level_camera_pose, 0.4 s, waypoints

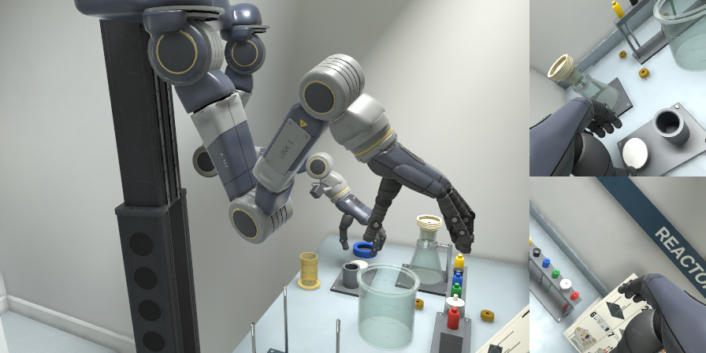R 198 245 529, 0 100 0, 98 0 -18, 96, tips 15 -12 123, 21 106 124, 4 106 125, -13 107 122, -28 104 102. L 228 480 977, 0 100 0, -89 0 45, 56, tips 15 -12 124, 21 -82 126, 4 -83 125, -12 -83 122, -28 -85 109. Base. Camera 555, -1 28 96, 100 4 0
R549561382500600500598500482096t500500500i500500500m500500500r500500500l500500500 L557620494500600500411500545056t500500500i500500500m500500500r500500500l500500500 B500500500

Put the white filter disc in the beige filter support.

L557631494500600500411500545056i500500499
